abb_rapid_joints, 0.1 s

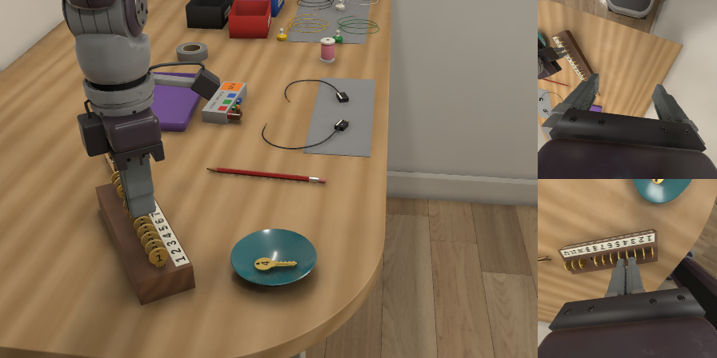R joints 2 57 32 74 0 17 -121, 468 -202 873, 0 0 -100, -87 -49 0, 6. L joints -21 33 7 103 0 37 22, 438 41 1102, 0 0 -100, 0 100 0, 94. Torso joints 866. Camera -115 -407 1293, 83 8 -55, 8 -100 -3
T_ROB_R: MoveAbsJ [1.8,56.6,32.1,74.0,-0.2,17.2,-121.2], vmax, fine, tool0;
T_ROB_R: g_MoveTo 6.0;
T_ROB_L: MoveAbsJ [-21.5,32.7,7.3,103.2,-0.1,36.8,21.5], vmax, fine, tool0;
T_ROB_L: g_MoveTo 94.0;
Set_torso [865.9];

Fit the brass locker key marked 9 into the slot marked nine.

T_ROB_R: MoveAbsJ [2.2,58.6,31.9,72.5,-0.2,16.7,-121.5], vmax, fine, tool0;
T_ROB_R: g_MoveTo 8.0;
